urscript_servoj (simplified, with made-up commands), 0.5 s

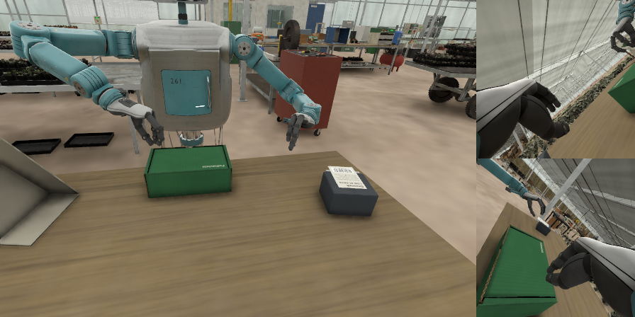R joints 108 48 -114 105 111 -18 -19, 528 -98 975, 12 28 -95, 48 82 31, 11, tips 15 38 124, 21 51 125, 4 77 125. L joints 7 52 -4 99 141 -26 -88, 545 319 957, 66 -47 -59, -49 33 -81, 36, tips 15 -21 124, 21 -72 125, 4 -73 126. Torso joints 288. Base. Camera 1201 30 1287, -86 16 -49, 17 99 3
right: servoj([1.8814, 0.8379, -1.9901, 1.8247, 1.9329, -0.3211, -0.3377])
right: rq_move(226)
right: set_thumb([0.015, 0.038, 0.124])
right: set_index([0.021, 0.051, 0.125])
right: set_middle([0.004, 0.077, 0.125])
left: servoj([0.1214, 0.9113, -0.0616, 1.7201, 2.4622, -0.4509, -1.5306])
left: rq_move(160)
left: set_thumb([0.015, -0.021, 0.124])
left: set_index([0.021, -0.072, 0.125])
left: set_middle([0.004, -0.073, 0.126])
set_torso([0.288])
set_base([0.000, 0.000, 0.0000])

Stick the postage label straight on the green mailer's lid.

right: servoj([1.7776, 0.8337, -1.7915, 1.6268, 2.1487, -0.6643, -0.7410])
right: rq_move(246)
right: set_thumb([0.015, 0.042, 0.125])
right: set_index([0.021, 0.050, 0.126])
right: set_middle([0.004, 0.075, 0.125])
left: servoj([0.0265, 0.7824, 0.2069, 1.5720, 2.3783, -0.4580, -1.5781])
left: rq_move(159)
left: set_index([0.021, -0.073, 0.125])
left: set_middle([0.004, -0.072, 0.126])
